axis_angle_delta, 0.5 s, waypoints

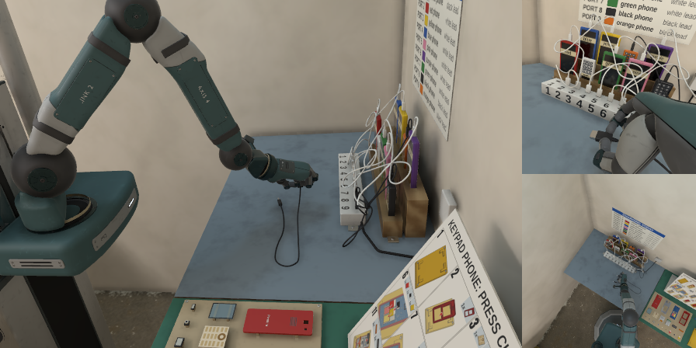R 529 302 55, 11 49 -87, 99 -1 12, 4, tips 19 33 107, 19 58 108, 6 45 63. Base. Camera 611 -655 606, -17 87 -46, 99 13 -11

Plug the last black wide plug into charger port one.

position: 4.2 6.0 1.3; rotation: -0.57 -0.48 0.67 33.6; gripper: 0.0; thumb: 0.1 2.0 -1.2; index: 0.3 -1.9 -1.3; middle: 0.0 0.0 0.0
base: 0.0 0.0 0.0
